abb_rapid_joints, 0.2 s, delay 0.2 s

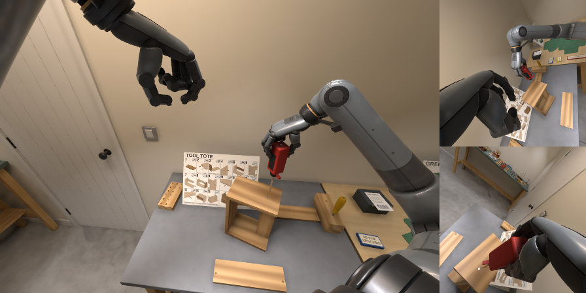R joints -10 69 42 121 102 -93 -25, 419 -420 493, 2 -3 -100, 68 73 -1, 36, tips 10 20 123, 26 72 124, 6 73 124, -14 43 57. L joints 92 25 -26 99 93 -100 15, 424 -115 711, 0 0 -100, -17 98 0, 5, tips 17 -32 107, 25 -61 109, 6 -44 74, -13 -40 66. Torso joints 922. Base. Head -29 34. Camera 128 -43 815, 73 -40 -56, -48 -88 0
T_ROB_R: MoveAbsJ [-10.4,69.0,42.3,121.1,102.4,-93.4,-24.9], vmax, fine, tool0;
T_ROB_R: g_MoveTo 36.2;
T_ROB_R: Set_thumb [10.4,20.1,122.5];
T_ROB_R: Set_index [25.8,72.3,124.4];
T_ROB_R: Set_middle [5.6,73.3,124.4];
T_ROB_R: Set_ring [-13.5,42.8,56.8];
T_ROB_L: MoveAbsJ [92.1,24.7,-26.1,99.2,92.9,-99.8,14.9], vmax, fine, tool0;
T_ROB_L: g_MoveTo 4.5;
T_ROB_L: Set_thumb [17.4,-31.6,107.1];
T_ROB_L: Set_index [25.2,-61.0,109.4];
T_ROB_L: Set_middle [5.6,-44.2,74.5];
T_ROB_L: Set_ring [-13.1,-40.0,66.3];
Set_torso [921.6];
Set_base [0.0,0.0,0.0];
Set_head [-28.7,33.9];

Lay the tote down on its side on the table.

T_ROB_R: MoveAbsJ [-10.7,68.8,42.8,121.0,102.5,-93.7,-25.2], vmax, fine, tool0;
T_ROB_R: g_MoveTo 21.5;
T_ROB_R: Set_thumb [18.9,61.8,106.8];
T_ROB_R: Set_index [23.9,48.5,117.3];
T_ROB_R: Set_middle [5.6,53.0,116.4];
T_ROB_L: MoveAbsJ [92.3,24.5,-26.3,99.2,92.8,-99.7,15.2], vmax, fine, tool0;
T_ROB_L: g_MoveTo 4.6;
T_ROB_L: Set_thumb [17.4,-31.5,107.1];
T_ROB_L: Set_index [25.7,-60.9,109.4];
T_ROB_L: Set_middle [5.6,-44.3,74.6];
T_ROB_L: Set_ring [-13.3,-40.0,66.4];
Set_base [0.0,0.0,-1.9];
